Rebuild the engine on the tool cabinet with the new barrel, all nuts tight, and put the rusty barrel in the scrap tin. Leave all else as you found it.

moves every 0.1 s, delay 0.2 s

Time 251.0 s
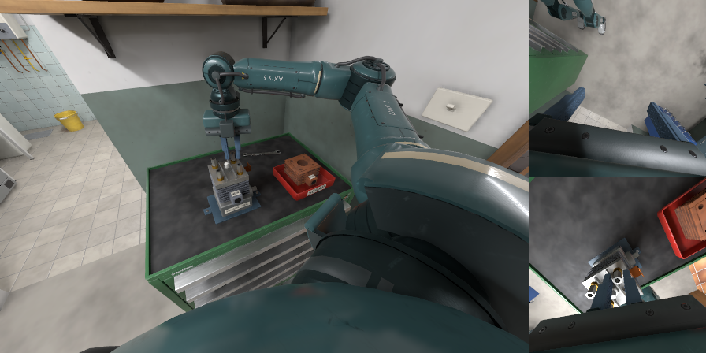C542 R476572352499600500598501522020e550525345 L368548207501600500430500428110e404502142 E454542

R500500500500440500500
R500501500500439500500
R500500500500439500500
R500500500500440500500e500500500
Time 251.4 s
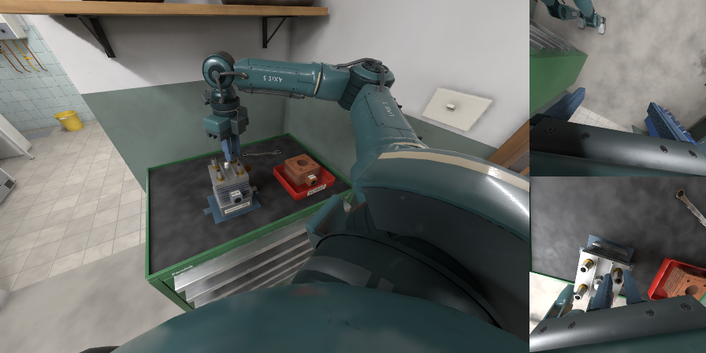C542 R476572352499600500544500590020e550525345 L368548207501600500430500428110e404502142 E454542

R500500500500440500500
R500499500500440500500
R500500500500440500500
R500500500500440500500e500500500
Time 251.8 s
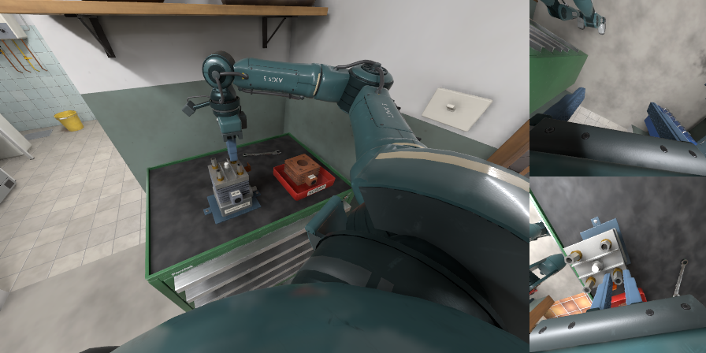C542 R476572352499600500457499590020e550526346 L368548207501600500430500428110e404502142 E454542

R500500500500440500500
R500500500500439500500
R500500500500439500500
R500500500500440500500e500500500
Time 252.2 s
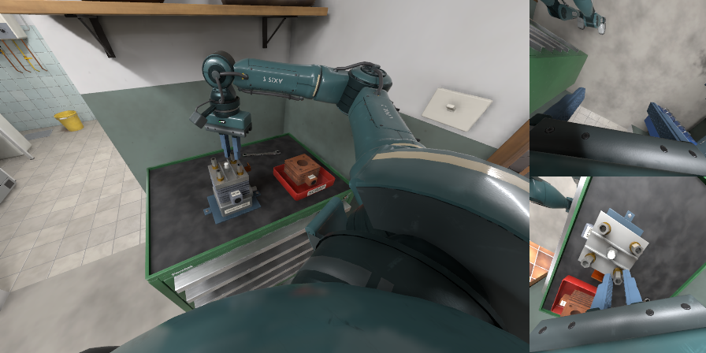C542 R476572352499600500403499523020e550527346 L368548207501600500430500428110e404502142 E454542

R500500500500440500500
R500500500500443500500
R500500500500464500500
hold
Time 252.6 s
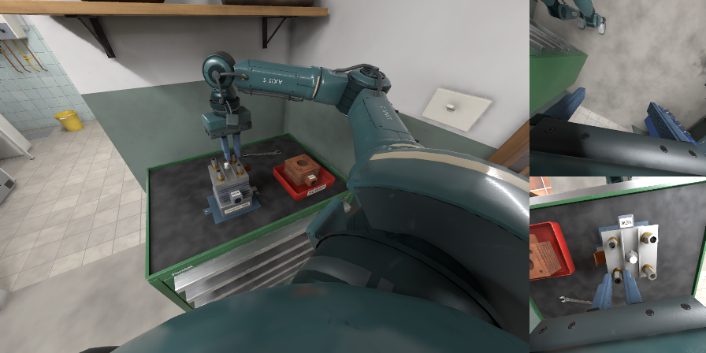C542 R476572352499600500421499439020e550528346 L368548207501600500430500428110e404502142 E454542

hold
hold
R500500500500525500489
R500500500500550500500e501495499
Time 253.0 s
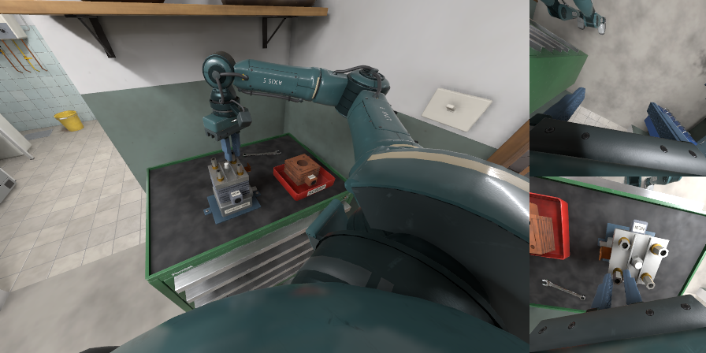C542 R476572352499600500435499424020e550529346 L368548207501600500430500428110e404502142 E454542

R500500500500559500500
R500500500500560500500
R500500500500560500500
R500500500500561500495
